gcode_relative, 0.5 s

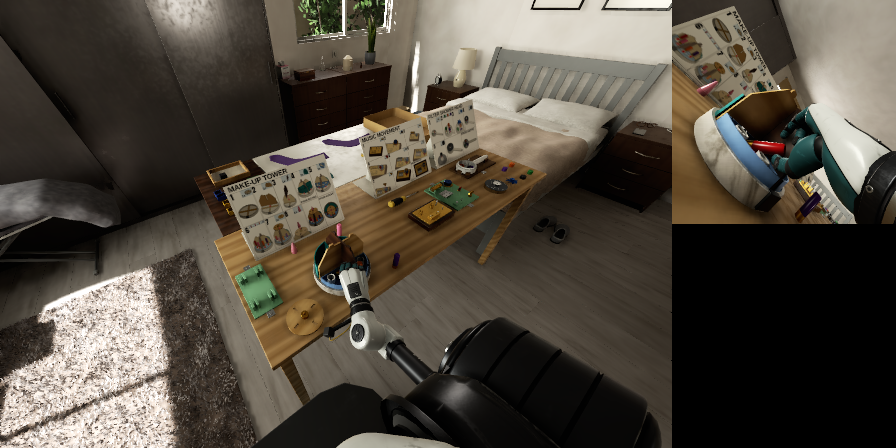R 415 -376 80, 67 -51 -54, 61 -4 79, 17, tips 14 24 124, 15 69 125, 6 44 74, -10 40 66, -22 39 59. Base. Head -34 43. Camera 36 -90 743, 61 -39 -68, -56 -83 -3

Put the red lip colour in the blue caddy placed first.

G91 G1 X1.6 Y-1.4 Z-0.6 A0.0 B0.0 C0.0 S11.5
M100 (thumb) 0.9 3.9 0.0
M100 (index) 0.3 -4.2 0.0
M100 (ring) -1.1 0.0 0.0
